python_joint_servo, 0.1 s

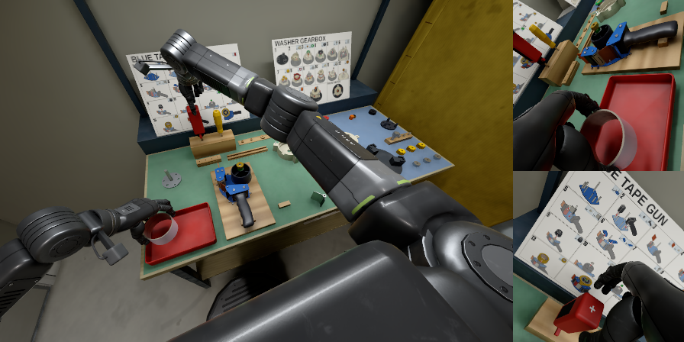R joints 88 2 -66 43 46 -75 40, 692 -33 234, 0 0 -100, 100 -3 0, 64, tips 15 8 125, 24 86 126, 6 87 126, -10 40 66, -21 39 60. L joints 32 58 -44 132 57 -66 12, 351 160 84, 0 0 -100, -67 75 0, 77, tips 15 -1 124, 24 -92 125, 6 -92 125, -9 -42 61, -21 -40 55. Torso joints 352. Base. Head -22 51. Camera 67 -27 579, 58 -24 -78, -38 -93 0
right.servo_j([1.528, 0.028, -1.155, 0.748, 0.808, -1.304, 0.706])
right.gripper.move(0.064)
right.move_thumb(0.015, 0.008, 0.125)
right.move_index(0.024, 0.086, 0.126)
right.move_middle(0.006, 0.087, 0.126)
right.move_ring(-0.010, 0.040, 0.066)
right.move_little(-0.021, 0.039, 0.060)
left.servo_j([0.560, 1.006, -0.759, 2.302, 1.001, -1.157, 0.205])
left.gripper.move(0.077)
left.move_thumb(0.015, -0.001, 0.124)
left.move_index(0.024, -0.092, 0.125)
left.move_middle(0.006, -0.092, 0.125)
left.move_ring(-0.009, -0.042, 0.061)
left.move_little(-0.021, -0.040, 0.055)
torso.move(0.352)
base.move(0.000, 0.000, 0.000)
head.move(-0.388, 0.885)

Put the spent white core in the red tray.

right.servo_j([1.474, 0.036, -1.167, 0.770, 0.775, -1.271, 0.743])
right.move_thumb(0.015, 0.007, 0.125)
right.move_index(0.024, 0.087, 0.126)
right.move_ring(-0.010, 0.040, 0.067)
left.servo_j([0.521, 1.000, -0.778, 2.278, 0.960, -1.114, 0.187])
left.gripper.move(0.062)
left.move_thumb(0.015, -0.005, 0.125)
left.move_index(0.024, -0.090, 0.126)
left.move_middle(0.006, -0.090, 0.125)
left.move_ring(-0.010, -0.042, 0.060)
